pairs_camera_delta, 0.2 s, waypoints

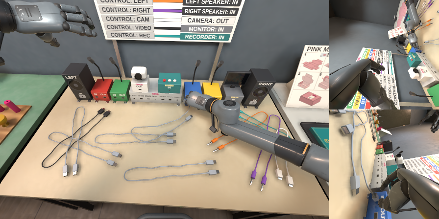R 127 -40 735, -3 -11 99, -91 -40 -7, 10, tips 14 28 123, 25 65 125, 6 44 68, -13 42 60. L -270 -215 441, 5 -13 99, -95 31 8, 96, tips 17 13 122, 29 -106 123, 6 -107 125, -18 -107 121. Base. Head 0 50. Camera 600, 0 -64 -77

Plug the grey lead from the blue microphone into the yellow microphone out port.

R: position x=-3 y=+4 z=-39 rotation rx=+0.0 ry=+0.0 rz=+2.3 grip=+2 thumb thumb_x=+2 thumb_y=-2 thumb_z=+1 index index_x=+0 index_y=+1 index_z=+0 middle middle_x=+0 middle_y=+0 middle_z=+5 ring ring_x=+0 ring_y=-1 ring_z=+5 | L: position x=+0 y=+0 z=-1 | base forward=+0 left=+0 turn_left=+0.0
